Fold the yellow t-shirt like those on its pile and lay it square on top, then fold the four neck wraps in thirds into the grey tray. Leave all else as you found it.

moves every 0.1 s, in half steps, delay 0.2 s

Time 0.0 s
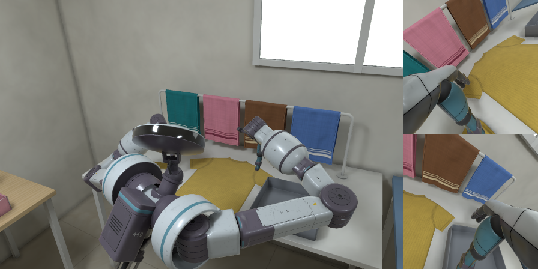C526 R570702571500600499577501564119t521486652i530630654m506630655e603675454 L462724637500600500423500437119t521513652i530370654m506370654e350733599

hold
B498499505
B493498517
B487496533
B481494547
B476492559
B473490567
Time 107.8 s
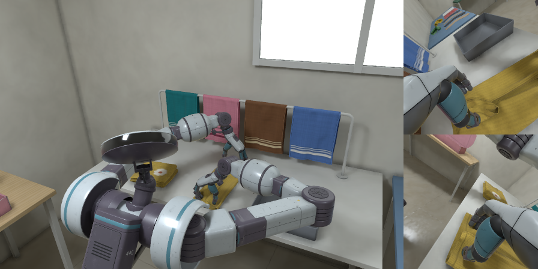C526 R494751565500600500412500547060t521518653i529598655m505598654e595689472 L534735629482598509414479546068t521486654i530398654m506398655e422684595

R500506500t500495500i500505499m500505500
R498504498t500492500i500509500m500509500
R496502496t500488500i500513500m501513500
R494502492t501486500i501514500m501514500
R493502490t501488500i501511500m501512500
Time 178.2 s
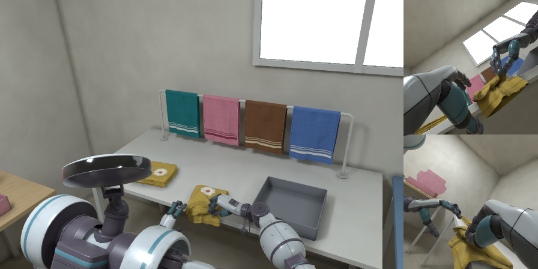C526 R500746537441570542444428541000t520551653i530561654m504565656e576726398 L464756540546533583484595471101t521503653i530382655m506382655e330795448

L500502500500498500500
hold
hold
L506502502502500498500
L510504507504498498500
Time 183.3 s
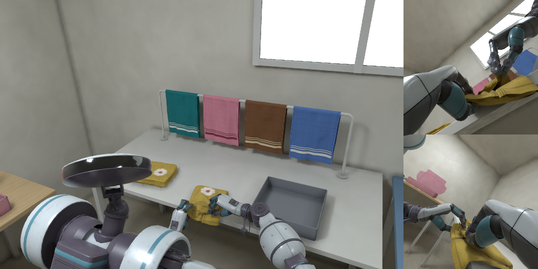C526 R500746536441570542444428541000t520551653i530561654m504565656e576726398 L474751550537520591493598481011t522459652i530429654m506427654e350800452

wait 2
Li500501500
Rt505525490i499487494m502489494 Lt500498499i500502499m500501500
Rt503508497i500501499m501503499 Lt500490498i500507498m500504499
R500502500t502475502i501532504m501526501 Lt501482495i500512496m500506498
Rt501455502i501546502m501548500 Lt502478492i500514494m501507497
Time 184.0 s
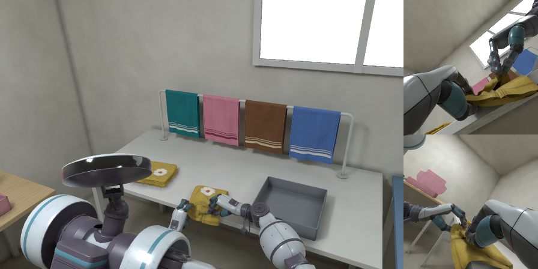C526 R500746537441570542444428541000t519551653i529561654m504565656e576726398 L474751550536521591492598481012t522461653i529429654m506428654e350800453

Rt501452501i500544500m501541499 Lt502480493i500514495m501507498
Rt500469498m501522497 Lt502480493
Ri500512498m500508498 Lm500505498
Lt502478492i498515494m500506498
Ri500503499m500502500 Li498516494
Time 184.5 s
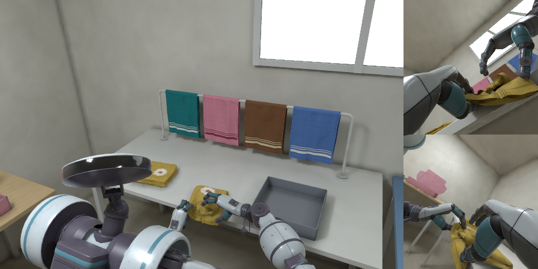C526 R500746537441570542444428541086t521505654i530610656m506613655e576726398 L474751550536521591492598481001t523455652i531432654m506434653e350800453

R502502500
R502504498 Lt502477492m500506498
R502504498 Li500517493m500506497
R502504498
R504506496 Lt502476491i499518493m501507497
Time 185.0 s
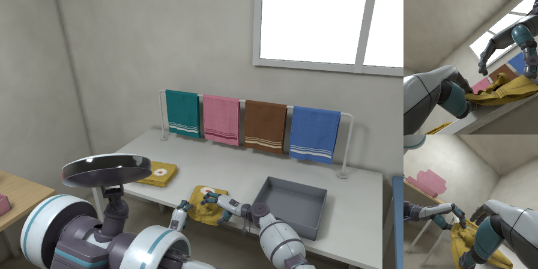C526 R500747536442570542444428541096t521500653i530616655m506616654e576727398 L474751550537521591492598481001t522455652i529432654m506435653e350800453

R504506496
R504506496
R506506494502502500500 Lt502475491
R508506492
R511506489504504504500e493516480
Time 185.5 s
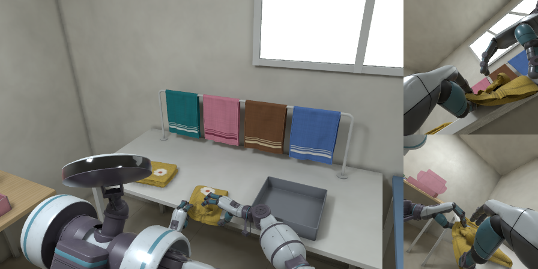C526 R501748536441569542444428541096t521500653i530616655m506616654e575727397 L474751550537521591492598481000t522455653i529433655m506437653e350800453

R515506487504504506500e488526471 Li500519493
R519508481504506506500e486526465 Lm500507497
R523506479506506506500e484528463 Li500519492
R523508477506506506500e478534461 Lt502474490i500519492
R521508477508506508500e472542458 Lt502473490m501507497
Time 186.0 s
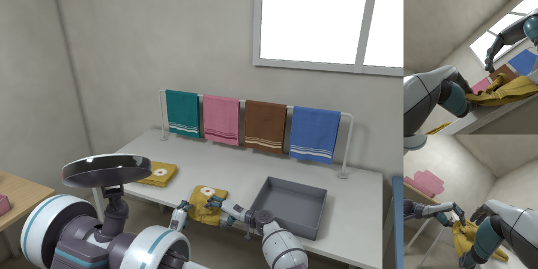C526 R504749533441567545447425540096t521500653i530616655m506616654e573731390 L474751550537521591492598481000t522455653i529433655m506437653e349800453

R522508475509508511500e467548454
R520512473511512513500e457560449
R520510471515514515500e445568445 Li500519492
R518512473517516517500e435576448
R515510477517516517500e425584455
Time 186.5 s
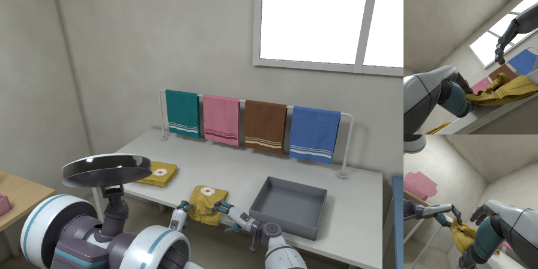C526 R510751527439558554456419538096t521500653i530616655m506616654e565743378 L474751550537521591492598481000t522456653i529433655m506437654e349800453

R509512485515514515500e412592469
R503512490517514515500e403596482
R498514498519514515500e394596496
R494516502519514515500e385594507
R492514504519512513500e385586515
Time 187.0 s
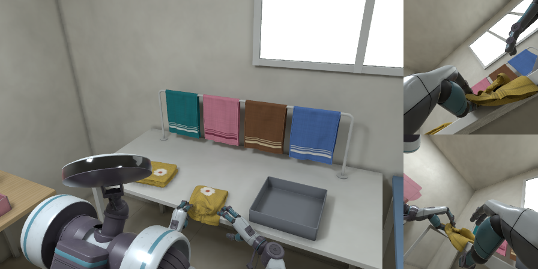C526 R515753521442538571475408529096t521500653i530616655m506616654e544765367 L474751550537521591492598481000t522456653i528433655m506437654e349800453

R490514505515512513500e391576522
R490510507511510511500e413556521
R492508506510506507500e437536518
Re467518512
R498502502
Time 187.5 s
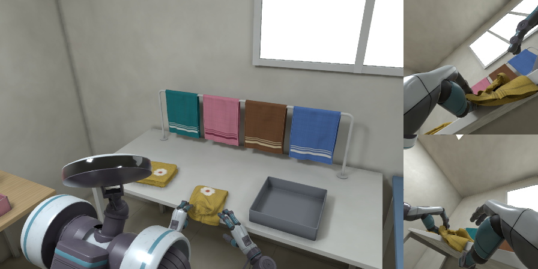C526 R513756522447520582489402517096t521500653i530616655m506616654e516786371 L474751550537521591492598481000t522456653i528433655m506437654e350800453

hold
hold
R492500504500502500500
R484498507
R475498513500504500500
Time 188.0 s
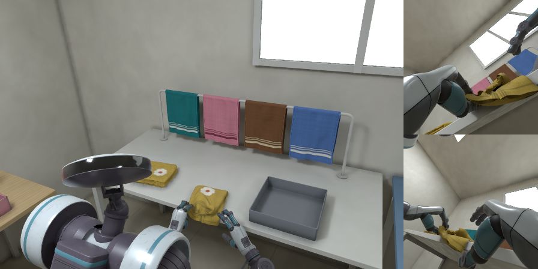C526 R513756523448518583491402515096t521500653i530616655m506616654e512788372 L474751550537521591492598481000t522456653i528433655m506437654e350800453

R469498518500506500500
R465500522500506500500e480510507
R463498522500508500500e482510507
R465498522500508500500e477510509
R467498522500506500500e477510511
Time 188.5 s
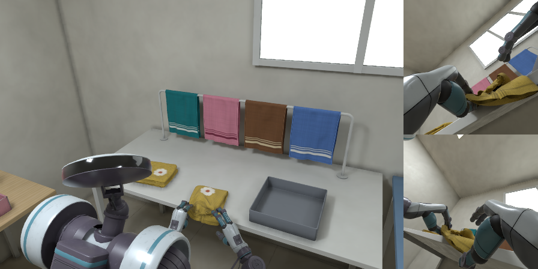C526 R505756527452518586491402515096t521500653i530616655m506616654e507791374 L474751550536521591492598481000t522456653i528433655m506437654e350800453

R466496526500504500500e483508517
R468498528e489508521
R476498533e494508528
R478500537e498508532
R482500539e500506534
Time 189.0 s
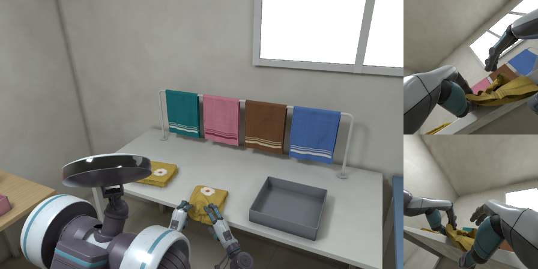C526 R496755534455518588492402516096t521500653i530616655m506616654e503793378 L474751550536521591492598481000t522456653i528433655m506437654e350800453

R486498537e500504534
R490498529e500502526
R493500520e501502518
R495500510e500502508
Re500500502
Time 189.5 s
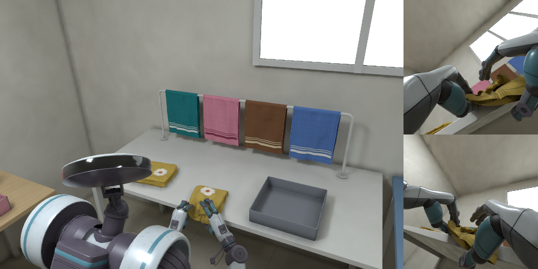C526 R492755544455518588492402516096t521500653i530616655m506616654e502795387 L474751550536521591492598481000t522456653i528433655m506437654e350800453

hold
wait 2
R502500498t500503500i500498500m500498500
R500500496t500506500i500494500m500495500
R500500496t500509500i500491500m500492500
R500500494t500511500i500490500m500490500
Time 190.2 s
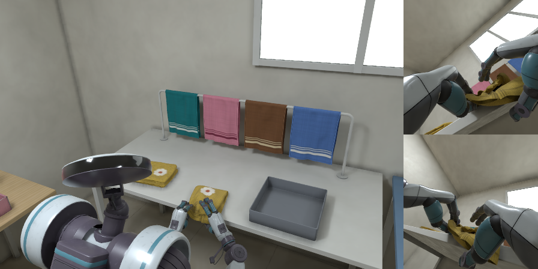C526 R492755544455518588492402516095t521500653i530615655m506615654e502795388 L474751550537521591492598481000t522456653i528433655m506437654e350800453

R500500492t500511500i500490500m500489500
R500500492t500511500i500490500m500489500
R500498492t500511500i500489500m500489500
R500498492t500510500i500489500m500489500
R500500494t500509500i500489500m500489500
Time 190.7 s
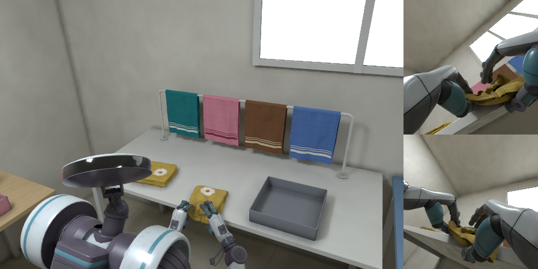C526 R492755543455518588492402516064t521516653i530600655m506600655e502795386 L474751550537521591492598481000t522456653i528433655m506437654e349800453

R500500494t500508500i500495500m500495500
R500500496t500502500i500497500m500497500
R500500496t500502500
R500500496t501506499i500494499m500496499
Rt501515497i500489498m500494499
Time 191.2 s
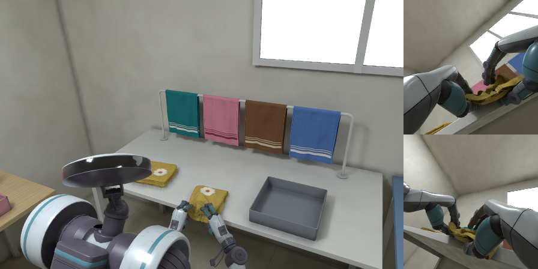C526 R492754541455518588492402516039t521528653i530587655m506588655e502795384 L474751550537521591492598481000t522456653i528433655m506437654e349800453

R500500498t501517496i500488497m500493498
R502500498t501509498i500493499m500495499
Rt500500501i500499501m500497500
R500502498t499495502i500502501m500499501
R500502498t499495502m500499501
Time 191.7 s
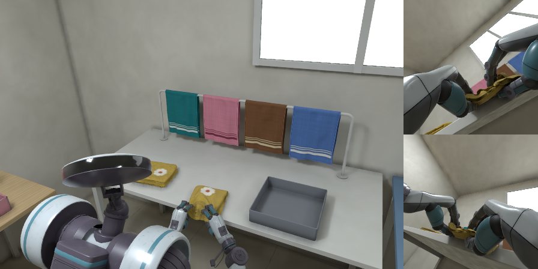C526 R492754540455518588492402516013t522543650i530575652m506579653e502794384 L474751550537521591492598481000t522456653i528433655m506437654e350800453

Ri500501501
Rt500497501
Rm500499500
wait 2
R504500498
R506500496t500499500
R510500495500498500500e512496497
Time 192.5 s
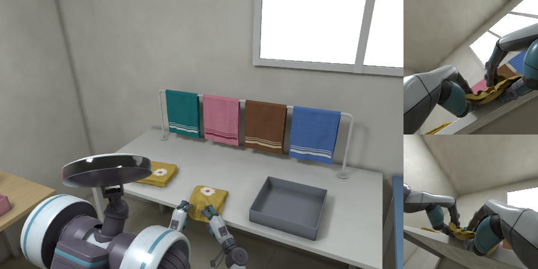C526 R492755540455518588492402516020t522537653i530577654m506578654e502794383 L474751550537521591492598481000t522456653i528433655m506437654e350800453

R514498493e516496497
R516500493500498500500e512496497
R516500493e510496497
R516500493500498500500
R516500493500496500500
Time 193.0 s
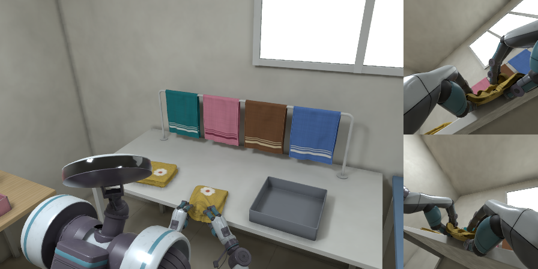C526 R495754538454518587491402516021t521536653i530577654m506578654e504794382 L474751550537521591492598481000t522456653i528433655m506437654e350800453

R516500493
R516500493500498500500
R516500493500498500500
R514500495500498500500
R512500497500498500500
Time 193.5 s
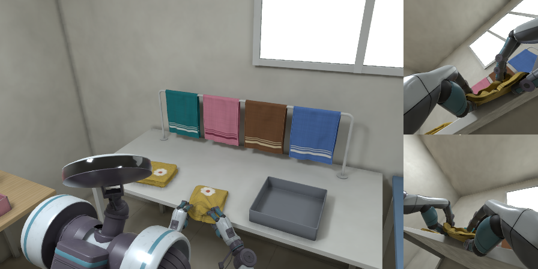C526 R500755536452518586491402515021t521536653i530577654m506578654e507793382 L474751550537521591492598481000t522456653i528433655m506437654e350800453

R508500496
hold
hold
R500500500
hold
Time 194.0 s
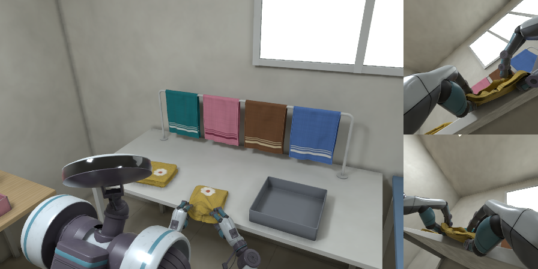C526 R502754535451518585491402515021t521536653i530577654m506578654e508792381 L474751550537521591492598481000t522456653i528433655m506437654e350800453

hold
R500496500
R500490500t500497500i500503500m500503500
R500484502t500494501i500508501m500508501e518492499
R500480502498500500500t500492500i500511500m500511500e522490499
R502478502i500509500m500508500
R502476504498500498500
R502476506496498498500
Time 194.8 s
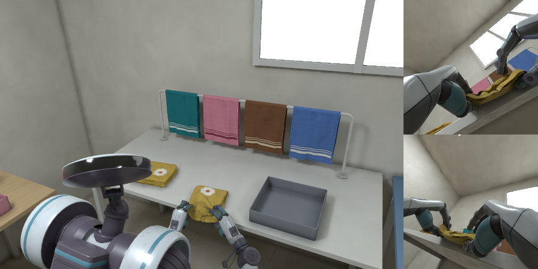C526 R502751535451518585491402516034t521530653i530584655m506585655e511791381 L474751550537521591492598481000t522456653i528433655m506437654e350800453

R502478506494496498500
R502482508494496496500
R501488510494496496500
R501494512
R501498512
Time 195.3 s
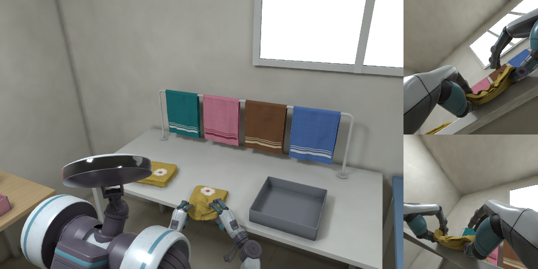C526 R503746537449523583488403519042t522527653i530589655m506589654e519787383 L474751550536521591492598481000t522456653i528433655m506437654e350800453

R499500514
R499500516
R499500514e505498512
R499500510e506498508
Re502498504
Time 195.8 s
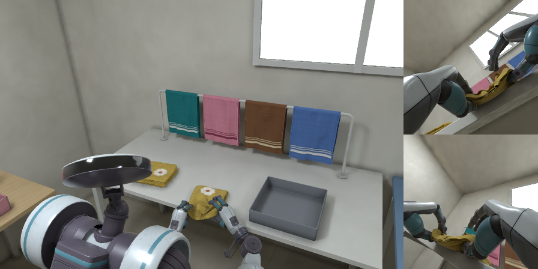C526 R503745541449525582487403521042t522527653i530589655m506589654e522786386 L474751550536521591492598481000t522456653i528433655m506437654e350800453

hold
hold
hold
R500500496
R501500490t499499501
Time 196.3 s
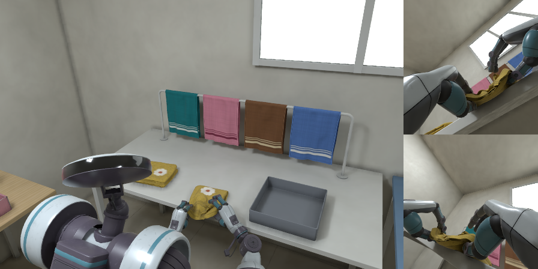C526 R502745542449525582487403521041t522527653i530589655m506589654e523786387 L474751550536521591492598481000t522456653i528433655m506437654e350800453

R499500484 L500500500
R499500480
R499502478t500501500
R497504478
R497504480504502502500
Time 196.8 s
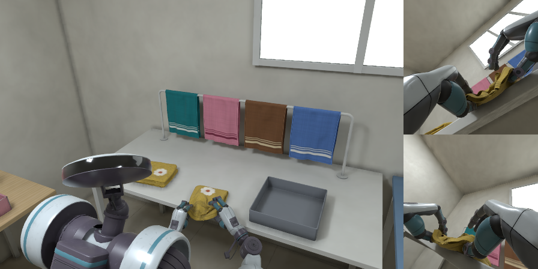C526 R503745538449525582487403521043t521526654i530589655m506589654e522786384 L474751550537521591492598481000t522456653i528433655m506437654e349800453

R497506480506506504500e465516480
R495510480506506504500e459518478
R495510480506506502500e457516481
R497510486506506502500e461514486
R499510490504504502500
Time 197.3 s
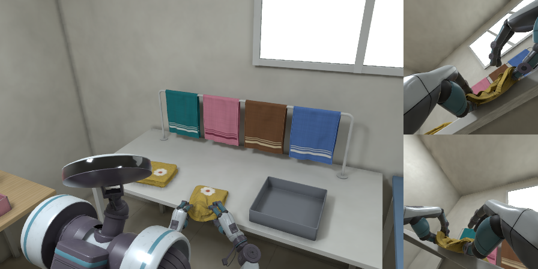C526 R502747533451521585490402518042t521527654i530589655m506589654e515788378 L474751550537521591492598481000t522456653i528433655m506437654e350800453

hold
hold
hold
hold
R500504496t500497500i500503500m500503500 L500498500
R501508490500502500500t500494500i500506500m500507500 L500494500
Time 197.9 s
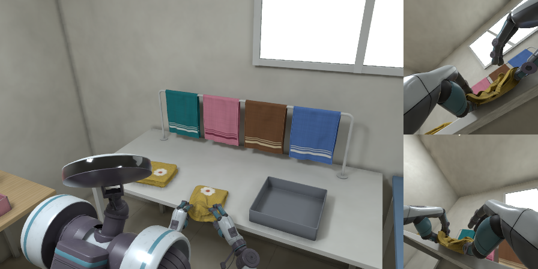C526 R502748531453518587491402516042t521527654i530589655m506589654e510790376 L474751550537521591492598481000t522456653i528433655m506437654e350800453

R501514484t500493500i500506500 L500490500
R499516482i500504500 L500488500498500500500
R495516482500502500500 L500486500e504500506
R493512482 L500484500498500502500e499498518
R487506487500502500500 L500482502498500502500e497498524
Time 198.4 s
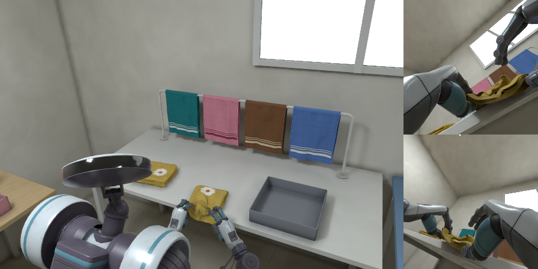C526 R502751527455518587492402516055t521520654i530596655m506596654e507791373 L474749550537522591493598480000t522456653i528433655m506437654e351800453

R481502491500502500500 L500482502e499498524
R472498496500502500500 L502482500498500502500e503500514
R466498502500504500500 L502482500e508500504
R466498506 L500482500498500500500e510502501
R465496508500502500500 L500482500498500500500e510502501
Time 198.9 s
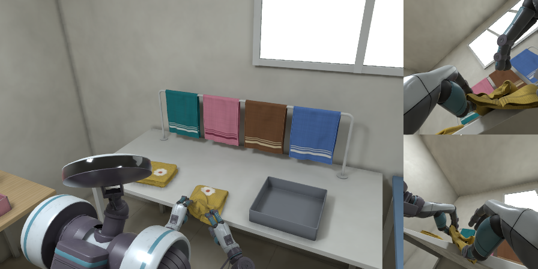C526 R497752525457518588492402516056t521520654i530596655m506596654e502792369 L474744550536524590491597478000t522456653i528433655m506437654e350800458

R471494510500502500500 L500482500496500500500e510502501
R475492511 L500482500
R477490513500502500500 L500482500498500502500
R479486515 L500482500
R483484515e505502512 L500484500e503498514
